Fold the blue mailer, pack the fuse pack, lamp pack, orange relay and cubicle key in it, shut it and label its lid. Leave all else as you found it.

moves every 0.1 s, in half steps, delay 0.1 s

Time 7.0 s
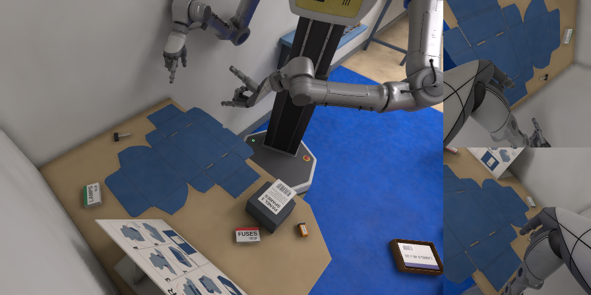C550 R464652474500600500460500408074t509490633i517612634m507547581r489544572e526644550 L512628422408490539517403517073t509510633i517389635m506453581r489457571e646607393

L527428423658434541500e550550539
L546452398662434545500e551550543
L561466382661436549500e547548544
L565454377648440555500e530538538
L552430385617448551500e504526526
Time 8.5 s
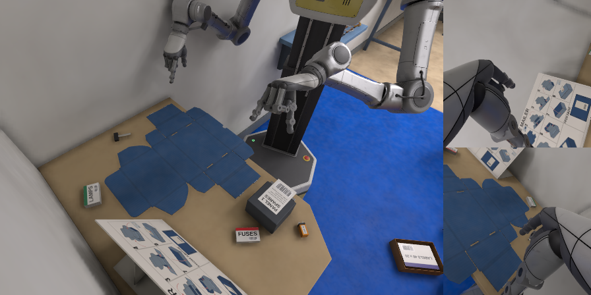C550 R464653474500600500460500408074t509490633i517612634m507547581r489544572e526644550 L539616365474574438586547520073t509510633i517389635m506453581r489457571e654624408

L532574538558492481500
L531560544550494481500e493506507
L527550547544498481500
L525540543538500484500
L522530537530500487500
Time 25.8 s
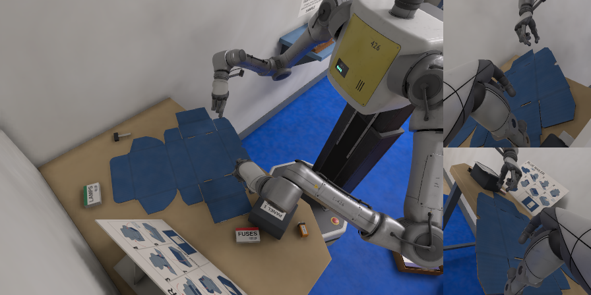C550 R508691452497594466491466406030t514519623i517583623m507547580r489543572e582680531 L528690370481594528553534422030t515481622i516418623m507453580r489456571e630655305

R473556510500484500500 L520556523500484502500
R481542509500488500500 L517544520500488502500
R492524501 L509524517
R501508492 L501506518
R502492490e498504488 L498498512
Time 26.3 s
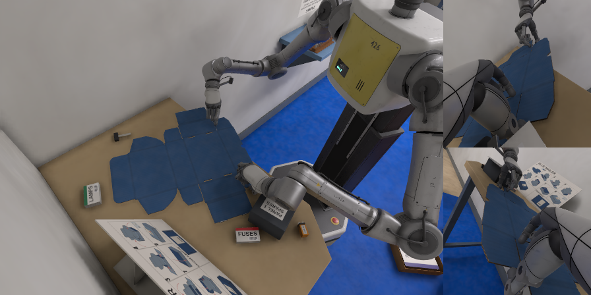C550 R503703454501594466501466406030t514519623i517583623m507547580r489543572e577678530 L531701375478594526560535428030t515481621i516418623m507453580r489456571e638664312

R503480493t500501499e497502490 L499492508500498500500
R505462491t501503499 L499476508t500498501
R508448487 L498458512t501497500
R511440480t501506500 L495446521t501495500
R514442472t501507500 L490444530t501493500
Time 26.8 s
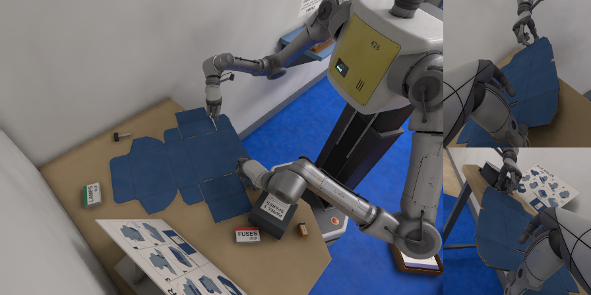C550 R503695451500594466501466406034t514515622i517583623m507547580r489543572e575678529 L531695377478594526561534429035t514486623i516418623m507453580r489456571e637665313

R518448459t501507500 L484446543t501491499
R521454448 L481454551t501497500
R523464440 L480464559t500501500
R525478438498500500500t500498500e494512458 L479478564e454526541
R526494442486500500500 L481492561509502509500e477534548
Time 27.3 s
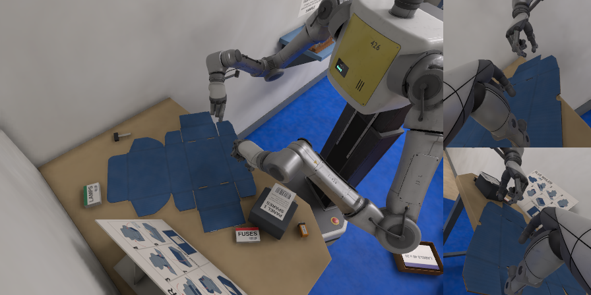C550 R508684437501594466501466406027t515522622i517583623m507547580r489543572e571678523 L525684392478594526561534429029t515480623i516418623m507453580r489456571e624668319

R525506450474500500500 L484506555518502515500e505538546
R520522461470500500500t500499500 L488524544516500516500e514534542
R517534467470500500500t500499500 L489538538509498509500
R511542478476500500500 L492546527
R506548489482500499500 L496550515502500502500
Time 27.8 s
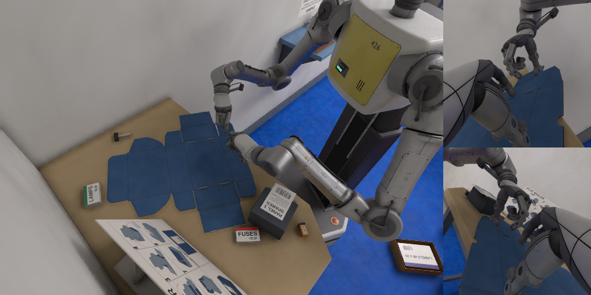C550 R513688426501584446501446416029t515519622i517583623m507547580r489543572e580684516 L521689403470589535558546433030t515481623i516418623m507453580r489456571e625675328

R504542497490500499500 L499544506
R502528502 L502530500
R501500508502500502500 L505500493
R496472515508500501500 L508470485
R490456528510500501500 L514454470
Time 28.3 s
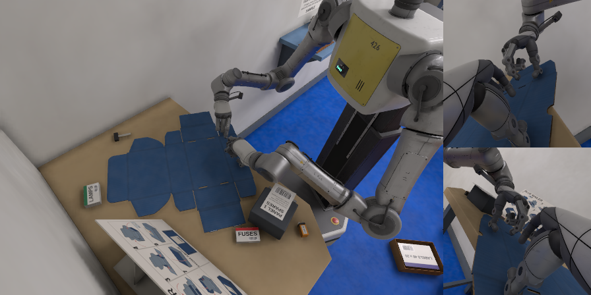C550 R513695426501582442501442418030t515519622i517583623m507547580r489543572e584686515 L521696403470588536557547433030t515481623i516418623m507453580r489456571e627677331

R484454543510500501500 L520452455
R480462556e476484530 L524462442
R477474564504500499500 L525474436
R463486578514500500500 L524484416493500495500e525452438
R444492585526500500500 L515490399488500490500e514438431
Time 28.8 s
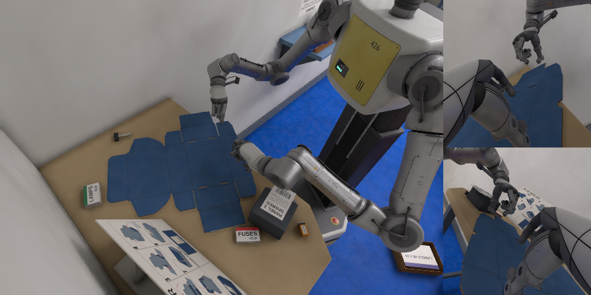C550 R508686440501586448501448414030t515519622i517583623m507547580r489543572e579682523 L526686389469588536557547433030t515481623i516418623m507453580r489456571e632670319

R413498557528500500500 L475496401488500488500e475438443
R387506515524500500500 L426504412490500489500e432448466
R369510477518500501500 L389508430e400462493
R368512455512500500500 L372510444495500497500e387472513
R371512446508500501500 L370510453496500499500
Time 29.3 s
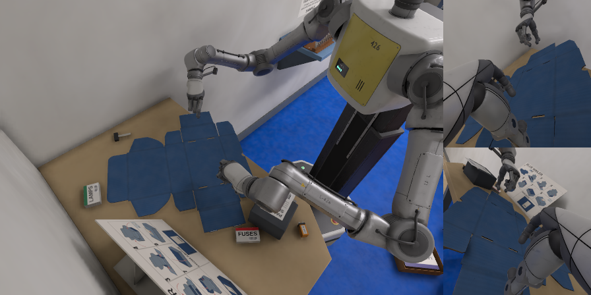C550 R477688446502594467501467406030t515519622i517583623m507547580r489543572e551666520 L507688365477593528561536429030t515481623i516418623m507453580r489456571e617655309

R377514445508502503500 L374512458
R398528454509502505500 L396528465496500501500
R424546467 L422546475
R461554480505500503500 L460556488
R491550491 L488552498
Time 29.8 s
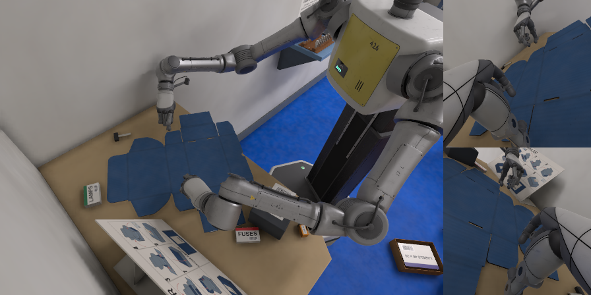C550 R454696437502596472501472404030t515519622i517583623m507547580r489543572e534653503 L483695357478594527560535428030t515481623i516418623m507453580r489456571e596651317

R507532491 L501532510498498500500
R510510486500502502500 L500510516
R506498487 L498504516t500502501
R503490493 L498496510
R503474495 L499480508
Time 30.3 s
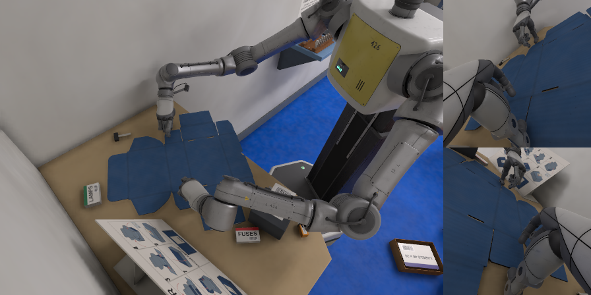C550 R454701434501596473501473404030t515519622i517583623m507547580r489543572e533652499 L482700358478594526561534428029t515481622i516418623m507453580r489456571e593653320

R507458491 L500462512
R510446484496500501500 L497446521
R515442476492500499500 L494444529
R517446463490500499500 L488448540
R521454452490500499500 L483456551
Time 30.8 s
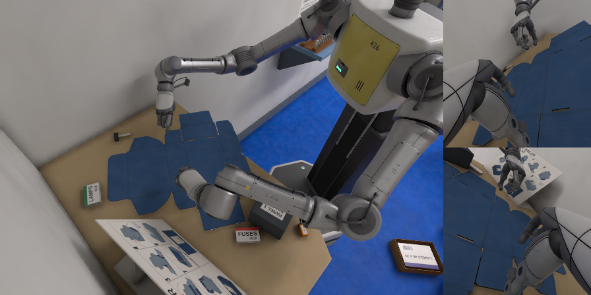C550 R456689430500595469500469405030t515519622i517583623m507547580r489543572e533653500 L480689363478594526561534429030t514481623i516418623m507453580r489456571e592650319

R524466442 L479466560
R527478437496500501500 L479478564502500502500
R526492442486500500500 L481492561509500509500
R525506448474500500500 L486508557519500517500
R520522459468500501500 L490524544523500521500
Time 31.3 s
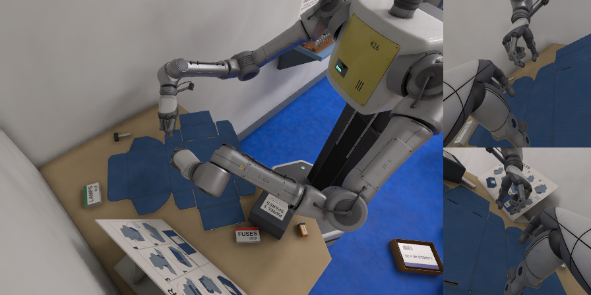C550 R461684415501592461500461408030t515519622i517583623m507547580r489543572e535656495 L475684378475592530560539430030t514481623i516418623m507453580r489456571e586650325

R517534467470500500500 L491534536523500521500
R513544480476500500500 L495542523518500515500
R509548491482500501500 L498546512514500512500
R506542497490500499500 L503540506
R502528502 L504530501
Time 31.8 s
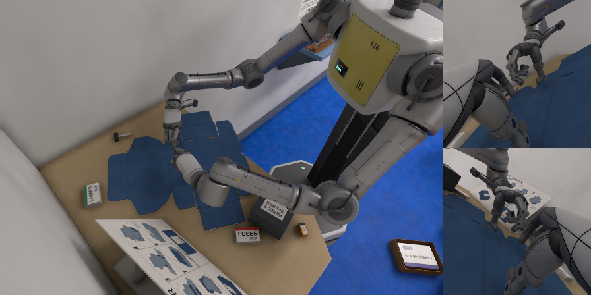C550 R464694407501581442501442419030t515519622i517583623m507547580r489543572e541662490 L472694385463581545553558438030t514481623i516418623m507453580r489456571e589660334

R499498506502500502500 L505500493498500498500
R498470514508500501500 L506470487495500497500
R492452529510500501500 L512452470493500495500
R486452544510500501500 L520452457491500493500e505470453
R480462556 L524462444e513472454
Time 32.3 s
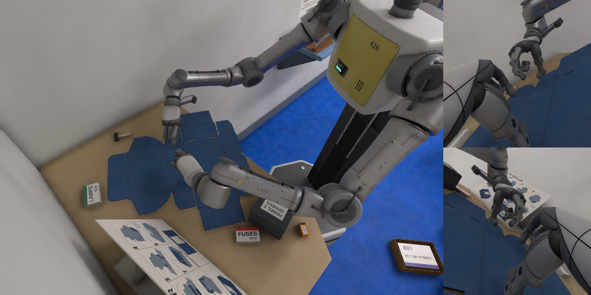C550 R463690412500584445501445416030t515519622i517583623m507547580r489543572e540662492 L474690381465584542554555436030t514481623i516418623m507453580r489456571e590659332

R479470560504500499500t500498502i500501502 L525474438e518480461
R493448537520500499500t499497502i499502502 L533484435497500496500
R517418506540502498500t500499501i500501501 L543488433493500493500
R562428481552510498500t499497504i500504504 L554488427488500490500
R607468470554518498500t500499502i500501501e520522509 L562488424488500490500
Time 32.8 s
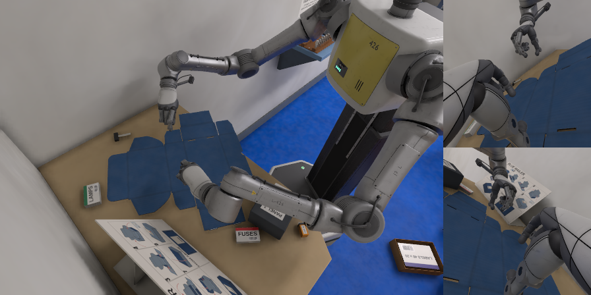C550 R462676421500593464499464407033t514517624i516584625m507547580r489543572e536656500 L482685364468587537557549434030t514481623i516418623m507453580r489456571e597654319

R624504465548522497500t499496503i500504504 L571494433488500490500
R618520466540522496500t499496503i500501501 L574500443490500489500
R595544470528518496500t499496504i500504504 L570506455491500491500
R567564474516516496500i500500501 L564508466493502493500
R546570481506512497500t499498502i500503503 L551506476495502495500
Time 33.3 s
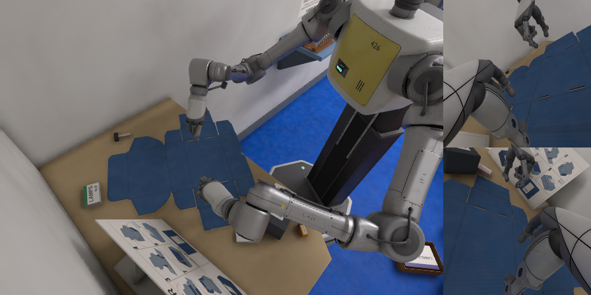C550 R489681414500600498480498402041t513511630i516590631m507547580r489543572e543664500 L500685348475593528560538430030t514481623i516418623m507453580r489456571e611650307

R532560487502508500500t499497503i500506504 L540504482495500495500
R517534493500504500500t499496503 L523502493
R506512499i500503502 L510500501
Rt499497501
Rt500498500
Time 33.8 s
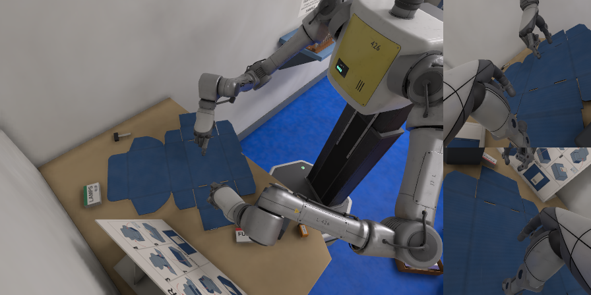C550 R494692411500600500475500403049t511507634i516596635m507547580r489543572e550671499 L507686344478594526561534429030t514481623i516418623m507453580r489456571e619648303

R502498502
hold
L501496504
hold
L501496504
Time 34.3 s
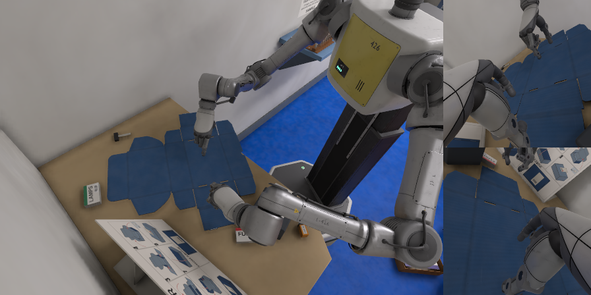C550 R494692411500600500475500403050t511505634i516596635m507547580r489543572e551671499 L507686345478594526561534429030t514481623i516418623m507453580r489456571e619648303

hold
hold
hold
R517504508498494500500 L509500531500506500500
R534512513498484500500 L519502558500510500500
R545518516500480502500 L529506575500512500500
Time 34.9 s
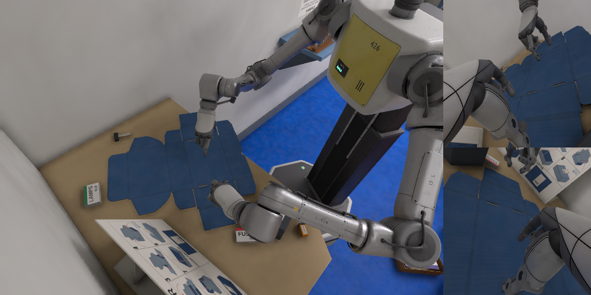C550 R497693412500600500478500402050t511505634i516596635m507547580r489543572e551671499 L508687348479594527559534427030t514481623i516418623m507453580r489456571e618649303

R543520516500480502500 L539510573500512500500
R532524509500486500500 L553518561500510500500
R515526506e512510500 L565526543
R506520501 L567536531
R502514502 L560542523
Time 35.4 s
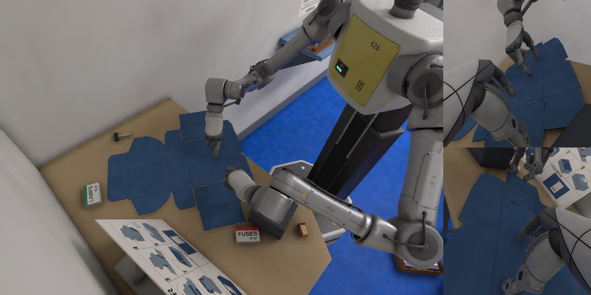C550 R504699414500600500490500400050t511505634i516596635m507547580r489543572e555674504 L521691363481594528554534423030t514481623i516418623m507453580r489456571e624653305

R500508502 L539546517
R501510504 L518542510
R500510502 L505526503
hold
hold
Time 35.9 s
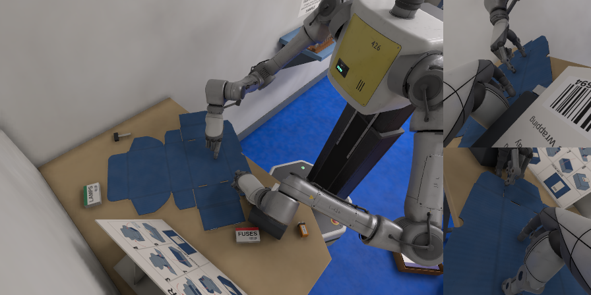C550 R504699414499600499490499400050t511505633i516596635m507547580r489543572e556674504 L528700366481594528554534423030t515481622i516418623m507453580r489456571e632658307

L497502508
Rt500500501 L496500515
Ri501501501 L496494515
L498488510t500499500
Rt500501500 L498472510
Rt500499500i501501500 L498456514t501495500
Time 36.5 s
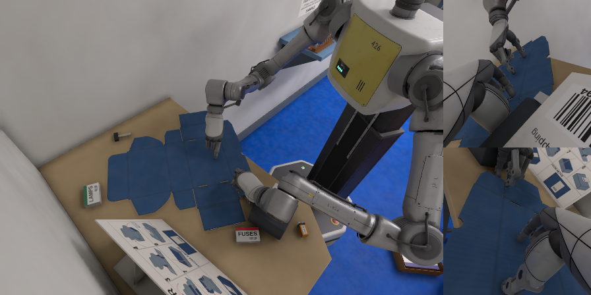C550 R504699414499600499490499401050t511505634i516595636m507547580r489543572e556674504 L527700367481594528554534423034t514485622i516418623m507453580r489456571e631658307

Rt500505500i500494500m500500499r500500499 L495446523
Rt500512500i501488500m500500496r500500497 L491444534t501493500
Rt501516500i501484500r500500497 L487446546t501493499
Rt501514500i501486500m500500497r500500497 L484454559t501493499
Rt500508500i500493500m500500497r500500497 L482468567t501493499
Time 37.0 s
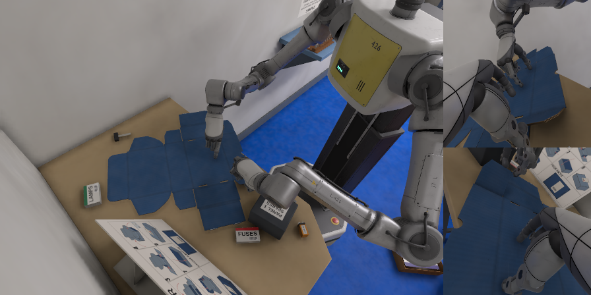C550 R504699413499600499490499401044t512509634i516591636m507547577r489543569e556674504 L526687373481594528554534423032t514483622i516418623m507453580r489456571e627656306

Rt499502500i500499500m500500497r500500497 L480480570502500502500t501496500
Rt499500500i500501500m500500497r500500497 L483494565511500508500
Rt499498500i500502500m500500497r500501497 L488508556520500515500t500499500
Rt499497500i500503500m500501499r500502499 L491526548518500513500t500500501
Rt499496500i500504500m500500501r500501501 L492538540509500509500t500501501
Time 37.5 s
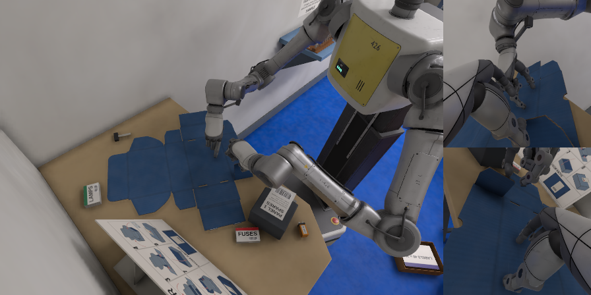C550 R504699414500600499490499400040t512512634i517590636m507547572r489544564e556674504 L521684390476591535552542425026t515477622i516418623m507453580r489456571e621663314

Rm500500503r500500503 L494548527t500502500
Rt499495500i500505500m500500503r500499503 L496548517t500502500
Rm500500503r500499503 L499542506t500503500
Rm500500503 L502530500
Rt499494500r500500502 L503500493t500503500
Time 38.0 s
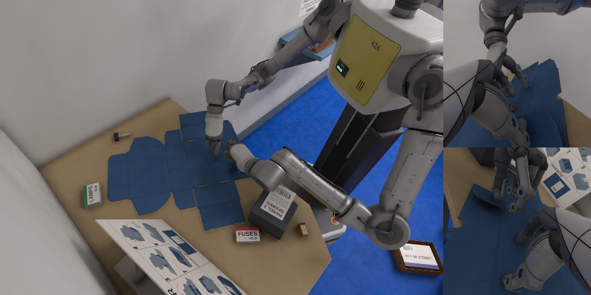C550 R504699414499600499490499400040t512512634i517590636m507547575r489544567e556674504 L520695396473588538550547427028t515479622i516418623m507453580r489456571e622669320

Ri500506500 L506470485
Rm500500501 L509452466
Rr500500501 L513452452
Rm500500501 L516464441
L516478441
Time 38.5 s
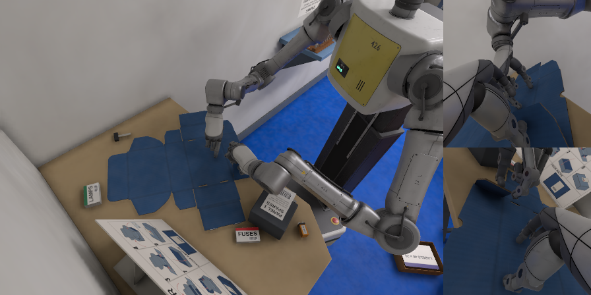C550 R504699414499600499490499401040t512512634i517590636m507547578r489544569e556674504 L522689389473588538550547427030t514482622i516418623m507453580r489456571e625664314

L513488462t500499500
hold
L500500500
L498500502
hold
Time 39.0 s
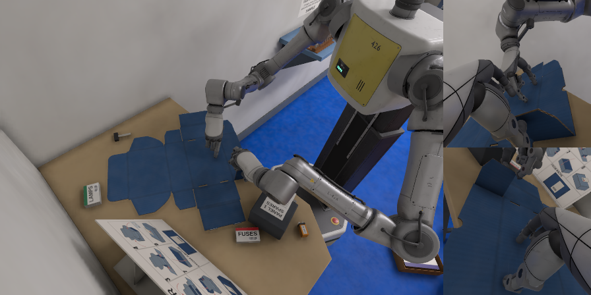C550 R504699414499600499490499401041t512512634i517590636m507547579r489544570e556674504 L524686381473588538550547427030t515481622i516418623m507453580r489456571e628659309

hold
R503480506500498500500 L496470501495500495500t500502502i500498502
R503452510498498500500t499496499i499503499m500500502r500500501 L490442501488500490500
R502444526492500501500i500500498 L479440511477500483500t499504504i500495504e430468494
R503458548486500500500t500499500i500501500 L471460524471500480500t500502502i500499501
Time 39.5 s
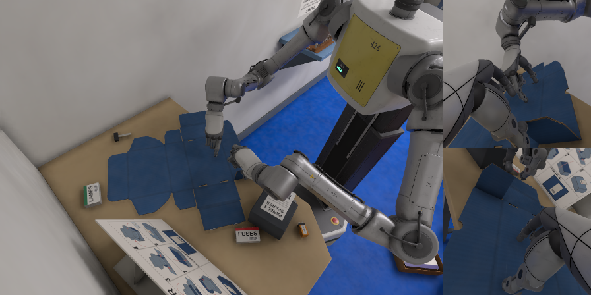C550 R504695414499600499491499400048t511507634i516595636m507547579r489544570e555673504 L522680381476591535552542426032t514482623i516416625m507453580r489456571e624656307

R503476562482500501500t501502498i500498498 L461488538466500477500t499503503i500496504
R501488564480500501500t500505500i500495500 L456512545464500475500i500499501
R503496560482500501500t501515499i501485499m500500497r500500498 L458538545469500478500t499504504i500496504
R503496558482500501500t501501497i500499497m500500499r500500501e539510547 L463554540473500484500i500500501
R505496558482500501500t501499495i500501495m500500501 L476572532484500490500t499503503i500497503
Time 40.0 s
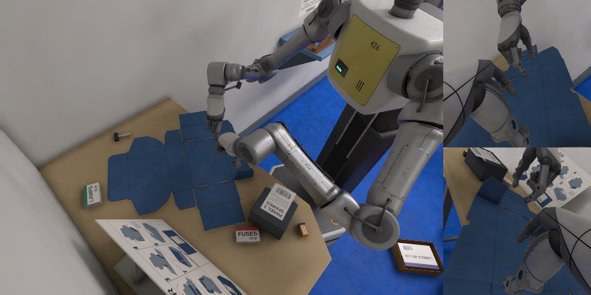C550 R504689428498599484491484402038t513514633i517587634m507547580r489544570e561675518 L513680388496600508557509418039t513487628i516411629m507453580r489456571e599650314

R505496560482500501500t500497495i499503495 L485578524493500497500i500500501
R505498562482500501500t501502495i500498495m500500501 L492572517t499503503i500496504
R505506562484500500500t501504495i500496495 L496554513t499504503i500495504
R507536560488500502500t501503496i500496496 L499534508t499504502
R508562551t501502497 L500518502
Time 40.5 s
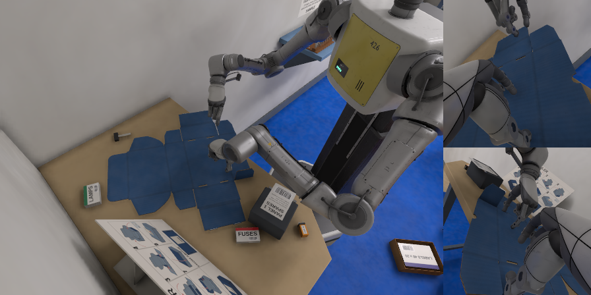C550 R505688443497595469491468406034t514516625i517585626m507547580r489544572e573676531 L509698394501600501557500418047t512492633i516405635m507453580r489456571e593655323

R509566531498500500500t499502502i500496499m500500499r500500499e535512505 L502510500
R505556505t500508501i501492498m500500497r500500497 L502512498t500501500i500498500
R506534483t500500499i500501499m500499500r500499500
R508510471t500499497m500500501r500500501 Lt500501500
R508496471 Li500497499
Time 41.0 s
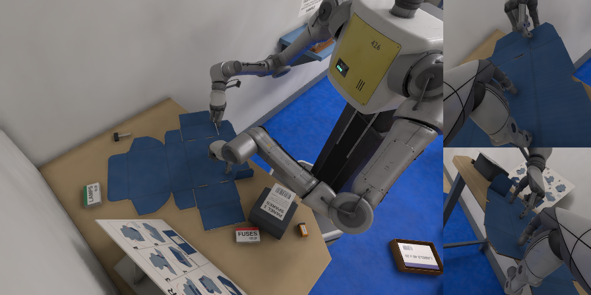C550 R507702449496594465491465407024t515522624i517578623m507547579r489544570e581678533 L509699395500600501557501418049t511494634i516405636m507453580r489456571e593656324

R506488475
R505478481 Li500497499
R504468487 Li500497500
R506458487 L504512497500500500500t500502500i500496500
R507452481
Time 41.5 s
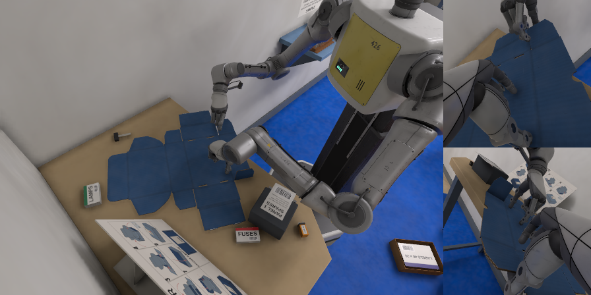C550 R508698443496594466491466407030t514519622i516583623m507547580r489544571e579679531 L509699395500600501557500418049t511494634i516405635m507453580r489456571e593656324

R509452468
R510456460
R513462452498500500500t500501500e485508464
R516470445494500501500 Li500495500
R518484443486500500500
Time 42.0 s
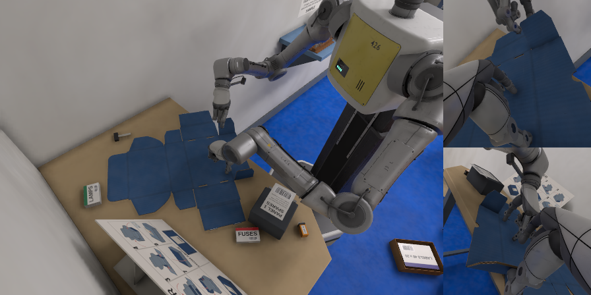C550 R510687435496594465491465407031t514518622i516583623m507547580r489544571e575679526 L509699395500600500557500418049t511494634i516405635m507453580r489456571e593656324

R518496445476500502500t500502500 Lt499503501
R517512451470500502500 Li500495500
R514528459472500502500
R510538472476500502500 Li500502501
R506544485482500503500 L503512495t500494500i500509501m500500499r500500499
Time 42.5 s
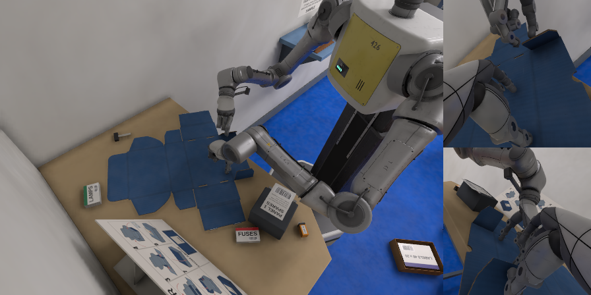C550 R514688421495585448492448415030t515519622i516583623m507547580r489544571e582684518 L509699395500600500557499418052t511494635i516400635m507453580r489456571e593656324

R503538495 Lt500485499i501518500m500500496r500500497
R500528500 Lt501475497i502528498
R499500506504500499500e497500496 Lt501473497i502529498m500500497r500500497
R496472515508500499500 Lt500485498i501515499m500500497r500500497
R491454532510500499500t500499501 Lt498501500i500500501m500500497r500500497
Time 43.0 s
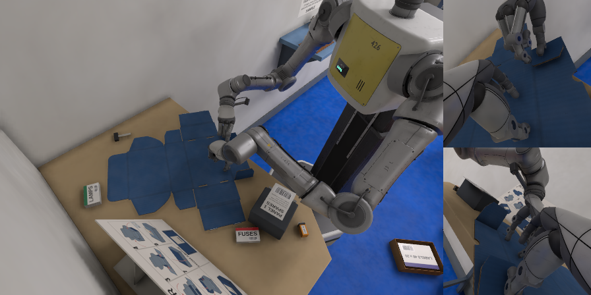C550 R515695419495581442492442419028t515521622i516583623m507547580r489544571e586686517 L508699395500600501557501418024t514477633i517420635m507453576r489456568e593656324

R487454546508500499500t500498501 Lt496523501i499482500m500500505r500500505
R484464559t500499500 Lt496526501i499477500
R484478559502500500500 Lt496526500i499475499
R490490540 Lt496524499i500487499r500500501
Lt496521499i500501500
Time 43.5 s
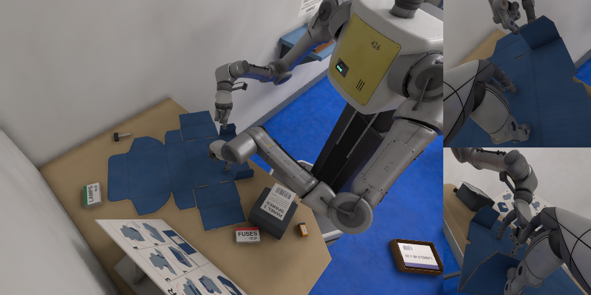C550 R511686431495584447492446416030t515519622i516583623m507547580r489544571e582682526 L508699395500600501557500418044t513486634i516400635m507453580r489456571e593656324

Lt497515499i500506501
Lt499504499i500508501
R502498500 Lt501496500i501510501
Lt501493501i500512502
Lt501491501i500513501
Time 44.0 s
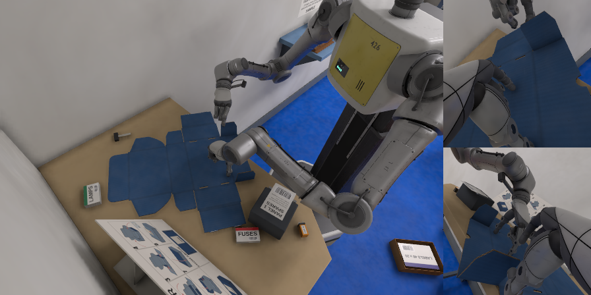C550 R511685433495585447492447416030t515519622i516583623m507547580r489544571e582681527 L509700395500600501557501418065t510506632i516396634m507453580r489456571e593656324

R494498513506500499500 L501496490t502490501i501513501
R481496537516500500500e474482518 L493472477t502490501i501513501
R457496551524500498500 L482452462502500502500
R430498547526500498500 L472446450505500505500t500499500i500497500
R408504524524500498500 L464462433511500508500t501497499i500499496
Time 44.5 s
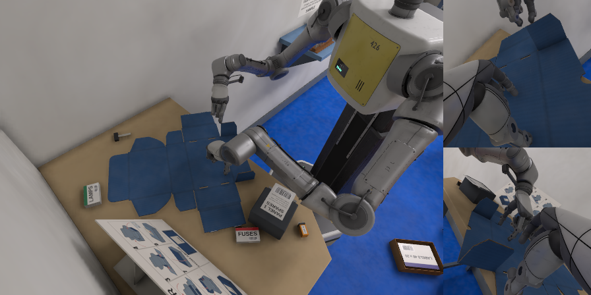C550 R506685440496589455491455411030t515519622i516583623m507547580r489544571e577678531 L506695390500600501557501418046t511494634i517411636m507453580r489456571e593653321

R394508493516500500500 L451478416518500512500t501496497i500500495
R387508474510500501500 L443490403522500515500t501495495i499502495
R386510466508500501500e407462431 L440494398525500517500t501496495i499503495
R386510466508502501500 L441498402525500517500t501496495i500504495
R388510466508502501500 L439504402520500515500t501495495i500504495
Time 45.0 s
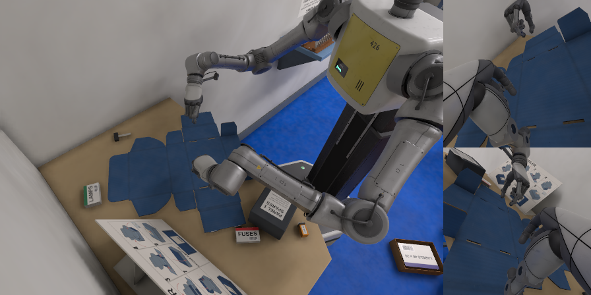C550 R479688440498595468491468406030t515519622i516583623m507547580r489544571e553667523 L493689370489598517556520419039t513488629i516412629m507453580r489456571e594647315

R403520472 L443518413516500512500t501496495i500504496
R428542480505502503500 L450538433507500507500t501497497
R460556488 L465550457t500499502i501502500
R487552496502500502500 L485548482t500495502i501506499m500500498r500500498
R501536496 L500536500t500500499i500499500m500500501r500501500
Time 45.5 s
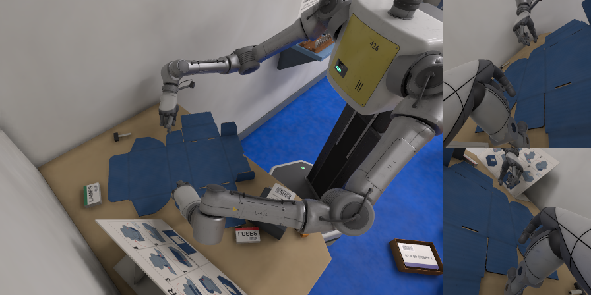C550 R456696434498596472491472404030t515519622i516583623m507547580r489544571e537657507 L478696350481594529553535423031t514482624i516418624m507453580r489456571e585645321

R507516491 L502516512t500500497i499498500m500500501r500500501
R508504485 L500506516t500502498r500500501
R506502485 L498504516t500502499i500499500
R504498489 L498500512
R503492493 L501494508
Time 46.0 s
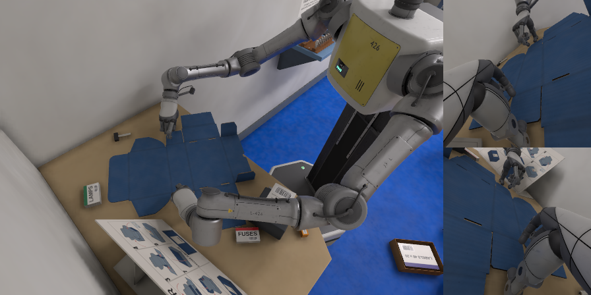C550 R457701432498596473491473404030t514518622i516583623m507547580r489544571e537657504 L477701351481594528553534422031t514482621i516418624m507453580r489457571e583646324

R505480493 L501482508
R505464491 L501464510502500502500t500497501
R507462491t501504500 L502460512
Lt501494500
Rt501506499 L501492506t501493500
